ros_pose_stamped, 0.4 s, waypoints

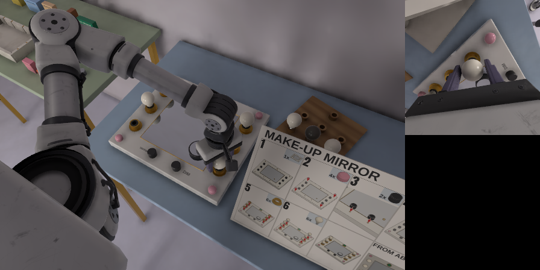R 559 -75 83, 0 0 -100, -89 46 1, 53. Base. Camera 239 -264 787, 44 33 -83, 52 -85 -6
pose: {position: {x: 0.5589, y: -0.0746, z: 0.0829}, orientation: {x: 0.520, y: -0.854, z: -0.003, w: 0.001}}
gripper: {position: 0.0534}
base: {forward: 0.0000, left: 0.0000, turn_left: 0.000}

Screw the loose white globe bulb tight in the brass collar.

pose: {position: {x: 0.5591, y: -0.0745, z: 0.0828}, orientation: {x: 0.430, y: -0.903, z: -0.003, w: 0.000}}
gripper: {position: 0.0416}
base: {forward: 0.0001, left: -0.0001, turn_left: 0.000}
